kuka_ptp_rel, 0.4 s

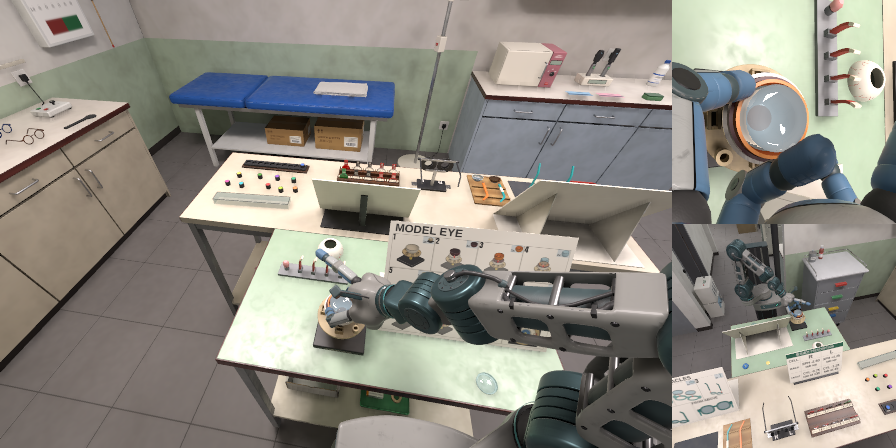R joints 54 -116 -2 141 5 0 97, 377 216 144, 38 54 -75, 80 -60 -2, 68, tips 0 -44 158, 125 0 137, 0 43 158, 24 0 99. Torso joints 577. Base. Camera 21 177 733, 71 12 -69, 17 -99 0

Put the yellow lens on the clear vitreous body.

PTP_REL {A1 -3.58, A2 1.43, A3 -1.28, A4 -10.64, A5 6.31, A6 15.94, A7 2.81}
GRIP(68.0)
SET_index({index_x 1.0, index_y 0.0, index_z -0.8})
